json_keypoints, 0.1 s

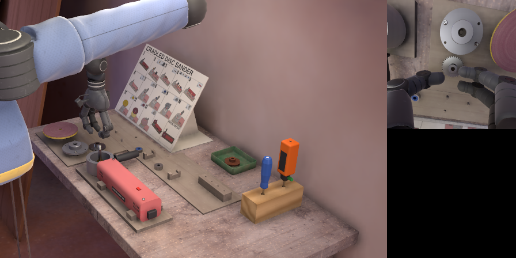R 605 166 57, -1 -1 -100, 7 100 -1, 24, tips 0 -24 159, 15 22 160, -15 23 160. Base. Camera -508 -1361 1026, 65 62 -45, 71 -71 5
{"arm": {"points": [605.9, 167.3, 176.7, 603.4, 143.8, 57.0, 606.7, 187.8, 56.5], "thumb": [0.0, -24.2, 159.1], "index": [15.2, 22.1, 159.8], "middle": [-15.2, 22.6, 159.9]}, "base": [0.0, 0.0, 0.000]}

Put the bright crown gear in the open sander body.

{"arm": {"points": [605.1, 167.2, 167.9, 602.7, 144.5, 48.1, 606.0, 188.4, 47.7], "index": [15.2, 22.7, 160.0], "middle": [-15.2, 22.7, 159.8]}, "base": [0.0, 0.0, 0.001]}
